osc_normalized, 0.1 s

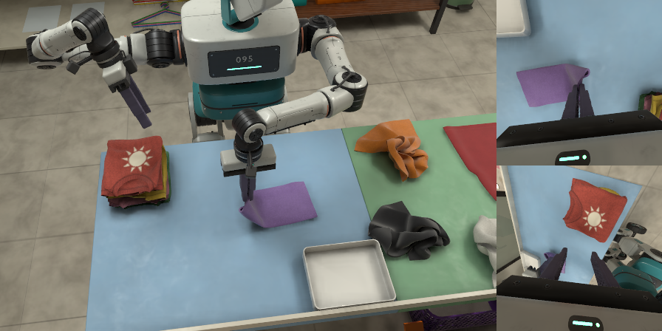R 320 -280 241, 25 30 -92, -95 -9 -29, 60. L 496 -38 85, 6 -3 -100, 8 -100 4, 4. Base. Camera 1165 -114 1115, -60 7 -80, 13 99 -1

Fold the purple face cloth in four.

[0.000, 0.000, 0.000, 0.000, 0.000, 0.000, 0.06, -0.009, 0.060, 0.026, -0.057, -0.010, 0.002, 1.00, 0.000, 0.000, 0.000]
